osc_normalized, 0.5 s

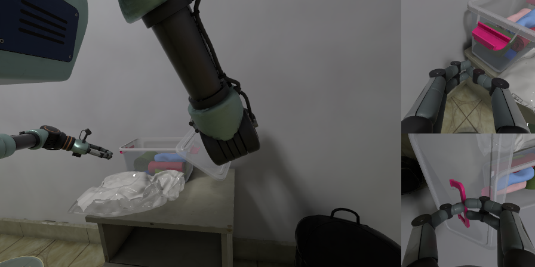R 515 -324 217, 29 3 -96, 37 92 14, 0, tips 0 -15 133, 12 3 126, -12 3 127. L 651 120 105, 48 -69 -54, -82 -57 0, 0, tips 0 5 145, 12 -3 146, -12 -5 146. Base. Camera -198 -315 388, 97 1 -23, 0 -100 -6

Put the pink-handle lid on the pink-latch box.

[0.161, 0.348, 0.014, 0.136, 0.036, -0.539, 1.00, 0.000, 0.002, -0.002, 0.000, -0.006, -0.004, 0.000, -0.007, -0.005, -0.003, -0.022, -0.028, -0.008, -0.003, 0.006, 1.00, 0.000, 0.000, 0.000, 0.000, 0.000, 0.000, 0.000, 0.000, 0.000, 0.000, 0.000, 0.000]
